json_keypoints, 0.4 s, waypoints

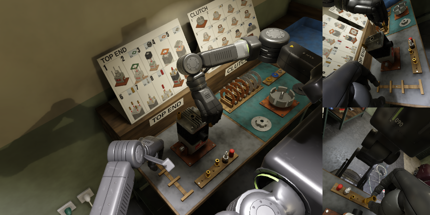R 341 -9 1099, 0 1 -100, -100 8 0, 2, tips 16 34 124, 17 57 126, 6 45 63, -10 43 56, -22 42 51. L 339 238 1091, -1 0 -100, -50 87 0, 13, tips 15 -27 124, 15 -67 126, 7 -43 74, -10 -40 66, -21 -39 60. Base. Camera -42 435 1787, 58 -37 -72, -62 -78 -10
{"right": {"points": [340.4, -10.4, 1218.7, 351.4, -10.1, 1098.7, 329.7, -8.4, 1098.7], "thumb": [15.7, 34.1, 124.0], "index": [17.0, 56.6, 126.0], "middle": [6.3, 45.0, 62.5], "ring": [-10.1, 43.2, 55.5], "little": [-21.9, 41.5, 50.9]}, "left": {"points": [339.7, 238.3, 1211.2, 331.0, 252.1, 1091.2, 347.2, 223.9, 1091.2], "thumb": [15.1, -27.4, 124.5], "index": [15.1, -66.6, 125.6], "middle": [6.7, -43.4, 74.4], "ring": [-10.0, -40.1, 66.1], "little": [-20.9, -39.1, 59.8]}, "base": [0.0, 0.0, 0.000]}

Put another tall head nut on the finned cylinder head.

{"right": {"points": [386.8, -33.3, 1225.2, 395.4, -28.3, 1105.2, 378.0, -38.3, 1105.2], "thumb": [17.9, 48.0, 119.2], "index": [18.8, 41.8, 120.5], "middle": [6.3, 45.0, 62.4], "ring": [-10.3, 43.6, 55.3], "little": [-21.2, 40.8, 51.1]}, "left": {"points": [339.1, 238.0, 1211.3, 330.6, 251.8, 1091.3, 346.8, 223.6, 1091.3], "thumb": [14.9, -27.6, 124.5], "index": [15.0, -66.3, 125.6], "middle": [6.6, -43.5, 74.6], "ring": [-10.1, -40.0, 65.7], "little": [-20.6, -39.1, 60.0]}, "base": [0.1, 0.0, 0.000]}
